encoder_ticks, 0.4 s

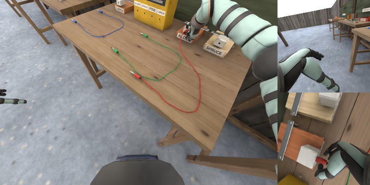R joints 102 50 -68 47 -127 79 -22, 824 -291 61, 89 18 -41, -34 -32 -88, 18, tips 13 18 91, 14 60 92, 5 37 57. L joints -65 86 74 144 62 -75 156, 427 431 51, 54 -21 -81, -39 -92 -3, 81, tips 13 10 103, 18 -89 104, 3 -89 105. Torso joints 100. Base. Camera 249 -2 357, 52 -3 -85, -3 -100 1
3210,2615,1276,2579,603,2944,1801,18,13,18,91,14,60,92,5,37,57,1310,3024,2892,3690,2750,1194,3828,81,13,10,103,18,-89,104,3,-89,105,100,0,0,2048

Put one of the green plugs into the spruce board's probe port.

3238,2676,1240,2728,598,3027,1777,23,13,14,90,13,64,92,5,37,62,1310,3024,2891,3689,2749,1195,3828,81,13,10,103,18,-89,104,3,-89,105,100,0,0,2048
